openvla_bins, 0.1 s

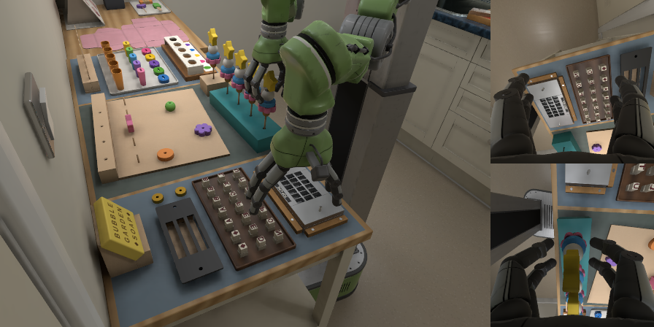R 61 -184 891, -2 77 63, -87 29 -39, 54, tips 19 -35 146, 18 35 146, -18 35 146, -18 -35 146. L 86 59 607, -2 77 64, -99 8 -13, 126, tips 18 74 147, 18 -74 147, -18 -74 147, -18 74 147. Base. Camera 576, 2 -77 -64

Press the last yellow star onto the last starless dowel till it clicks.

123 130 126 128 128 128 110 128 128 128 128 128 128 128 128 128 128 128 128 128 128 128 128 128 128 255 128 128 128 128 128 128 128 128 128 128 128 128 128 128 128
